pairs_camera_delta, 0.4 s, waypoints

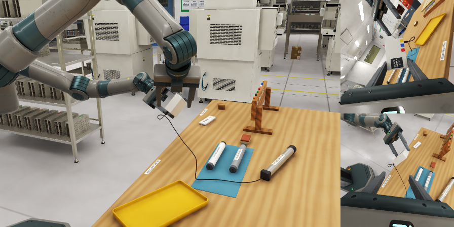R 13 -36 1000, -4 50 86, 100 4 3, 85. L 26 -25 1191, 56 44 -70, -62 79 0, 69. Camera 569, -2 -94 -34

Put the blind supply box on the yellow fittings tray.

R: position x=+3 y=-23 z=+20 rotation rx=-13.5 ry=-3.1 rz=-14.1 grip=+16 | L: position x=-10 y=+6 z=-20 rotation rx=+5.3 ry=-9.8 rz=+18.5 grip=-10
